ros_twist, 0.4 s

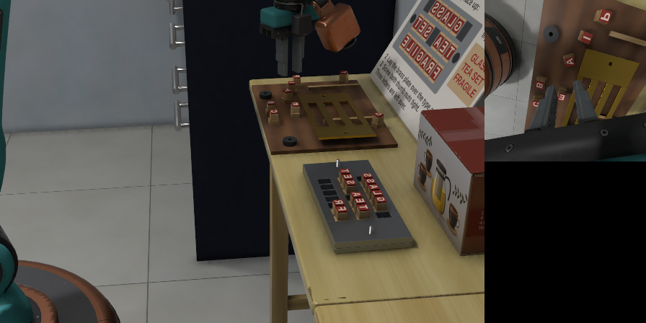R 596 374 92, 0 -1 -100, 79 61 -1, 24. Camera 613 -1014 606, -7 88 -46, 100 7 -2

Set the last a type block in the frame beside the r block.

twist: {linear: {x: -0.005, y: 0.025, z: -0.043}, angular: {x: 0.01, y: -0.01, z: 0.03}}
gripper: {position: 0.024}
